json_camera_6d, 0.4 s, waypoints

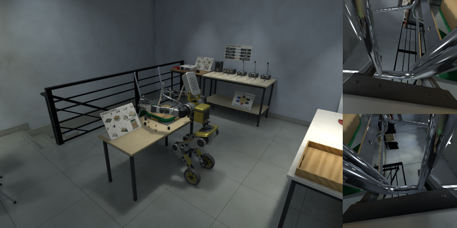R -122 -289 2873, -97 6 -23, 5 -89 -45, 94. L -351 -179 2617, 5 -43 90, -7 90 44, 95. Base. Camera 1720, 0 -92 -40
{"right": {"position": [-0.122, -0.289, 2.873], "rotation": [0.234, 0.448, -0.863, 0.053, -0.892, -0.449], "gripper": 0.094}, "left": {"position": [-0.351, -0.179, 2.617], "rotation": [0.997, 0.079, -0.014, -0.065, 0.897, 0.437], "gripper": 0.095}, "base": [0.000, 0.000, 0.000]}

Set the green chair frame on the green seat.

{"right": {"position": [-0.111, -0.246, 2.885], "rotation": [0.236, 0.392, -0.889, 0.011, -0.916, -0.401], "gripper": 0.084}, "left": {"position": [-0.346, -0.134, 2.623], "rotation": [0.999, 0.022, -0.033, -0.007, 0.916, 0.402], "gripper": 0.084}, "base": [0.000, 0.000, 0.000]}
